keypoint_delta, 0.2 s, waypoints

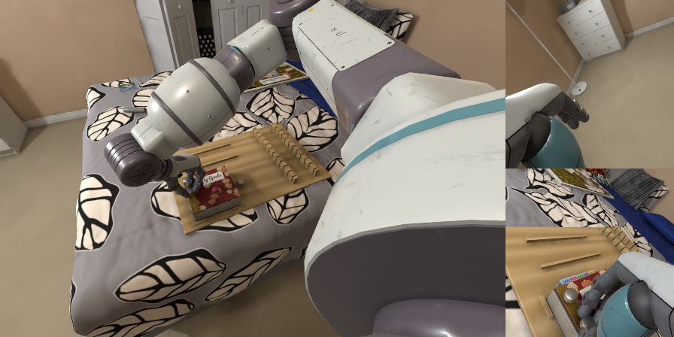R -194 529 442, 1 100 0, 53 -1 85, 10, tips 21 41 152, 34 72 154, 8 72 153. L -712 225 -61, 0 100 0, 87 0 -50, 119, tips 22 14 152, 30 -130 154, 6 -130 154. Base. Head -60 45. Camera 1299, 0 71 71, 100 0 0

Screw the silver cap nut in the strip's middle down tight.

R501501501505499508494500491t500499500i500501500m500501500 L500500500 B500500500 E501500
